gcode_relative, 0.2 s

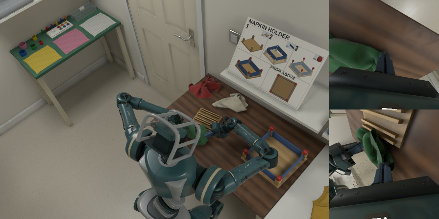R 396 32 808, -37 67 -64, 32 -56 -77, 2. L 366 206 784, 24 1 -97, 1 100 1, 3. Base. Camera -430 -529 2369, 43 45 -78, 59 -80 -14

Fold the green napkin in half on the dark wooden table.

T1 G91 G1 X-0.3 Y-2.3 Z17.5 A0.0 B0.0 C0.0 S0.4
T2 G91 G1 X1.0 Y0.9 Z16.4 A0.0 B0.0 C0.0 S3.1
